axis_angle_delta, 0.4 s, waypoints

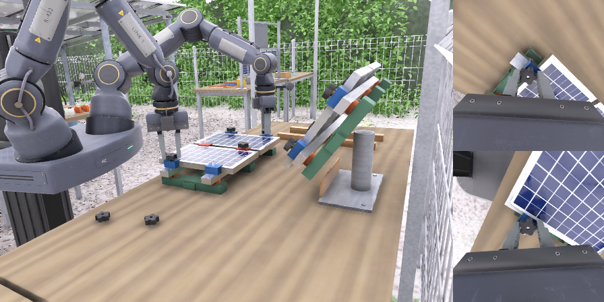R 358 -20 90, 0 0 -100, 92 40 0, 31. L 584 284 90, 0 0 -100, 36 -93 0, 31. Base. Camera 753 -857 362, -26 92 -29, 97 25 -5

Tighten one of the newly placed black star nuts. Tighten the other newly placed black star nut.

right position: 0.0 0.1 0.0; rotation: -0.22 0.44 0.87 0.1; gripper: 4.3
left position: 0.0 0.0 0.0; rotation: -0.66 -0.72 0.22 0.5; gripper: 4.3
base: 0.0 0.0 0.0
